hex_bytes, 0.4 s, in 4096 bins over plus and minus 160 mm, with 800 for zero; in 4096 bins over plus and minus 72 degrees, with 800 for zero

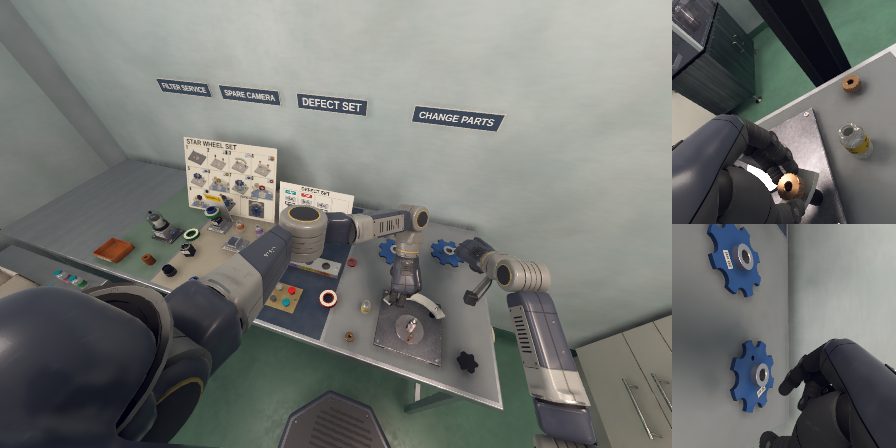R 407 584 384, 49 83 28, -50 0 87, 24, tips 15 20 124, 16 73 126, 6 44 74, -10 40 66, -21 39 59. L 168 621 299, 0 100 -2, 11 2 99, 20, tips 15 -28 124, 24 -63 125, 5 -63 125, -10 -41 57, -22 -42 51. Base. Camera 1575, 0 73 68, 100 0 0

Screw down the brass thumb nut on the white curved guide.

80680B7F7800800800C088008008008008008008008008008008008008008008008198038078017E628EAEE7FC8408048017BF8017FD7C18017F47F38317FC819841800800800
